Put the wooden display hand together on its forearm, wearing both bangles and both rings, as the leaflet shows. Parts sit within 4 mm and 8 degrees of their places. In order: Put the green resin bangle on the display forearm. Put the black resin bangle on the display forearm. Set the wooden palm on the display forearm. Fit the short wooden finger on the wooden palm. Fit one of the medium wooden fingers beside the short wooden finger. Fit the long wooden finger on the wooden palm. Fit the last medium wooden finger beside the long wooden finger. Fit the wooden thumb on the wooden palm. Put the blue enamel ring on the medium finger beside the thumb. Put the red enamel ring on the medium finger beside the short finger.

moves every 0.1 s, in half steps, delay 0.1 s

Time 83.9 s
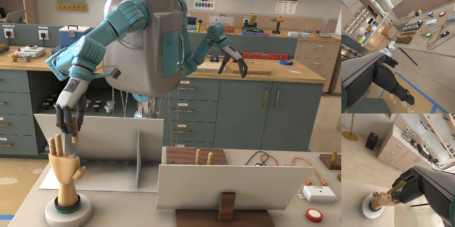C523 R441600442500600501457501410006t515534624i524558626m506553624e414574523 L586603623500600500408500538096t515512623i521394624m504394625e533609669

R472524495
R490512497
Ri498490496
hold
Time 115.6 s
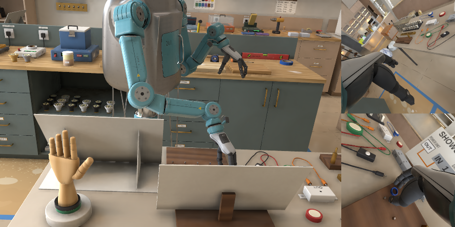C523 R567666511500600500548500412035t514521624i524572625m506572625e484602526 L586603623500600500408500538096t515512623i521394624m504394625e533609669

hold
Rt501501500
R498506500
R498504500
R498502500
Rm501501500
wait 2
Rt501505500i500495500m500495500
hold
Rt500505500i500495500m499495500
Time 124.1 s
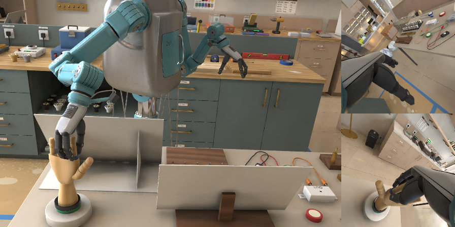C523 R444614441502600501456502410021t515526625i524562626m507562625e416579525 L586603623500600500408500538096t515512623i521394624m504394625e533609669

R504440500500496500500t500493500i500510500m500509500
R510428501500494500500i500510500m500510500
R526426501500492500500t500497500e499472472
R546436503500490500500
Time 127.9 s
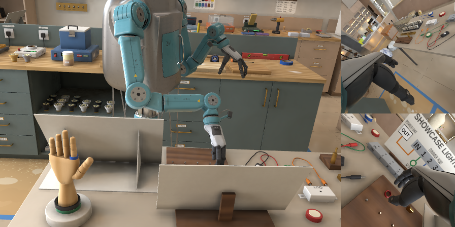C523 R557658507500600500514500401036t515521625i524572626m507573625e481602525 L586603623500600500408500538096t515512623i521394624m504394625e533609669

R500534500
R500530500
R500524500
R500514500
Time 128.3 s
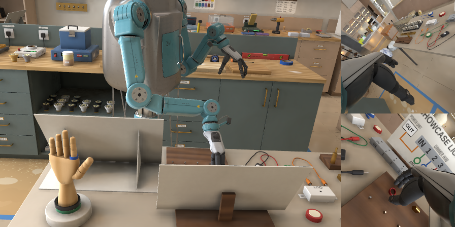C523 R557665507500600500515500401035t515522625i524571626m507572625e482603527 L586603623500600500408500538096t515512623i521394624m504394625e533609669

hold
hold
Rt501504500i500496500m500497500
Rt501506500i500493500m500495500
Rt501507500m500495500
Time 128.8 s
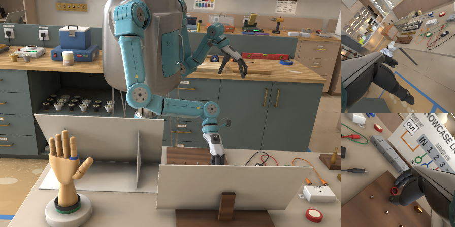C523 R558666507500600500515500401032t514523625i524569626m507571625e482603527 L586603623500600500408500538096t515512623i521394624m504394625e533609669

Rt501507500i500493500m500495500
Rt500507500i500493500m500495500
Rt500507499i500493499m500495500
Rt500503499i500497499m500495500
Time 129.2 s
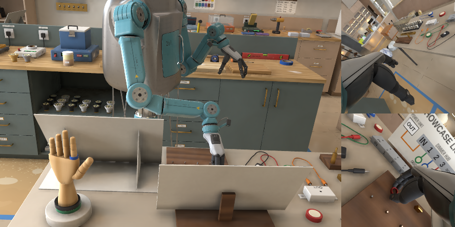C523 R558666507500600500515500401019t515528625i524561626m507564625e482603527 L586603623500600500408500538096t515512623i521394624m504394625e533609669

R498504498m500495500
Rt501505499i499498500m500499500
Rt501509498i499496499m500499499
Rt501513497i499494498m499498498
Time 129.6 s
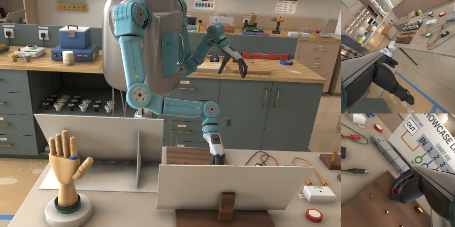C523 R558666507500600500515500401018t515528625i524560626m507561626e482603527 L586603623500600500408500538096t515512623i521394624m504394625e533609669

Rt501512497m499497498
hold
Rm500497499
hold
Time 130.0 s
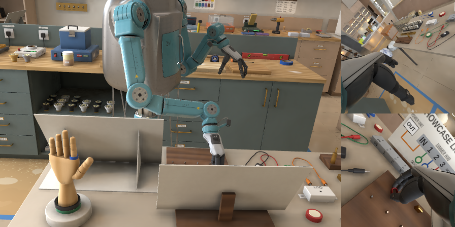C523 R558666507500600500515500401016t515530625i524560626m506561625e482603527 L586603623500600500408500538096t515512623i521394624m504394625e533609669

hold
R496482498500502500500
R495460495500504500500
R484436484500508500500e485490476
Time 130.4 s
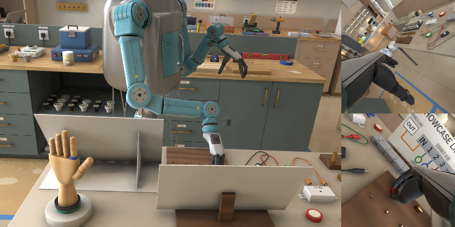C523 R557663507500600500514500401016t514530625i524560626m506561625e481603526 L586603623500600500408500538096t515512623i521394624m504394625e533609669

R467424472500512500500e476486467
R452422460500516500500e462484461
R441426451500516500500
R434432446500516502500
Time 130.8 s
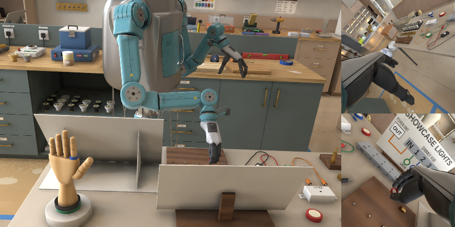C523 R550648500501600500505500400016t514530625i524560626m506561625e473599518 L586603623500600500408500538096t515512623i521394624m504394625e533609669

R428438443500516502500
R426442441500516502500
R424444441500516500500
R423448440500518500500e442462467
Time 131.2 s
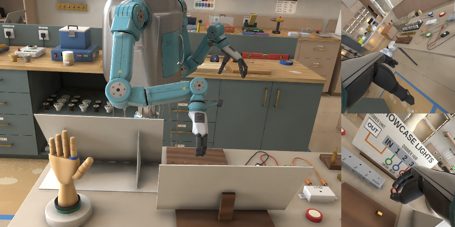C523 R535635488501600500494500400016t514530625i524560626m506561625e461594511 L586603623500600500408500538096t515512623i521394624m504394625e533609669

R421450440500518502500
R419452440500516502500
R418454442500516502500
R418454444500516500500
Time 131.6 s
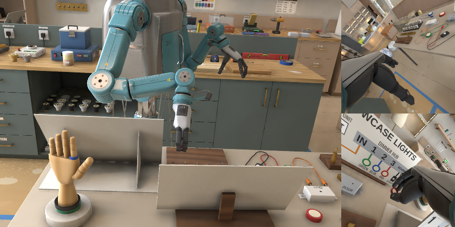C523 R518625476500600500482500402016t514530625i524560626m506561625e448586506 L586603623500600500408500538096t515512623i521394624m504394625e533609669

R416456446500516500500
R414456447500516502500
R411456449500516502500
R411458451500516502500
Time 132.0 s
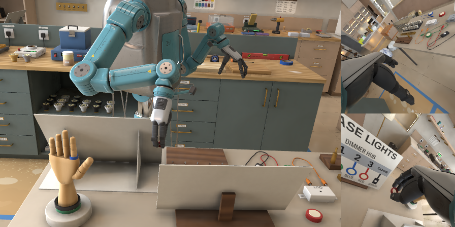C523 R500615464501600500471500404016t514530625i524560626m506561625e436579507 L586603623500600500408500538096t515512623i521394624m504394625e533609669

R409458453500516502500
R408458457500518502500
R406460459500518500500
R404462462500516500500e465490522
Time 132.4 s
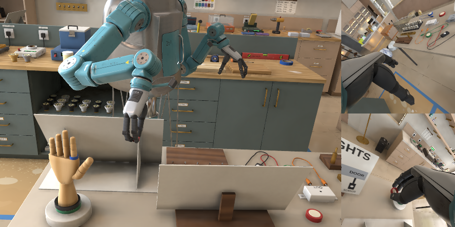C523 R481606455500600500459501409016t514530625i524560626m506561625e428578511 L586603623500600500408500538096t515512623i521394624m504394625e533609669

R401462466500516502500e465488520
R401462470498516502500e469490521
R400464474498516502500e473492521
R398466480500516502500
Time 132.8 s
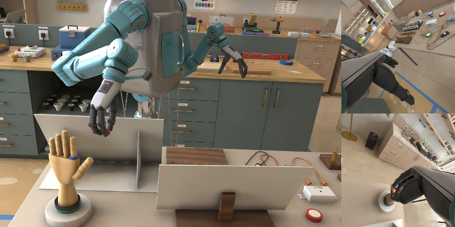C523 R460598448501600500449501414016t514530625i524560626m506561625e421576516 L586603623500600500408500538096t515512623i521394624m504394625e533609669

R397470484500516502500
R401478488
R410488493500506502500
R434502496
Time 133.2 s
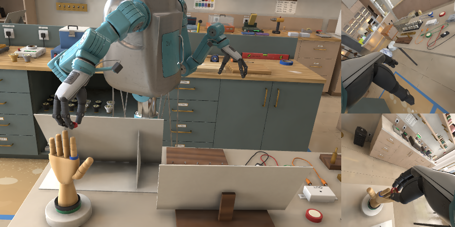C523 R439593444501600500442501419016t514530625i524560626m506561625e416575521 L586603623500600500408500538096t515512623i521394624m504394625e533609669

R462512497
R484510498
hold
hold
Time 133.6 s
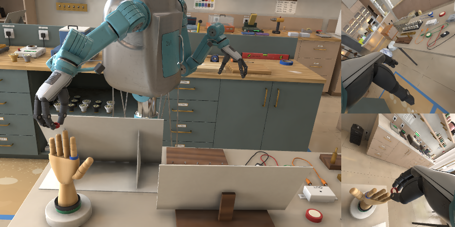C523 R432594444500600500441500419016t514530625i524560626m506561625e415576523 L586603623500600500408500538096t515512623i521394624m504394625e533609669

hold
R504518502500500498500e497504510
R505532505500500496500e498508514
R505536505e500512514
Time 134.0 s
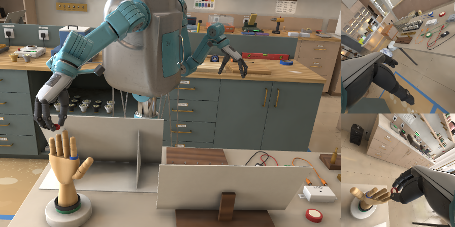C523 R433597444501600500441501419016t514530625i524560626m506561625e415576525 L586603623500600500408500538096t515512623i521394624m504394625e533609669

R504532500e501512512
R502534500
R500536500
R500542500
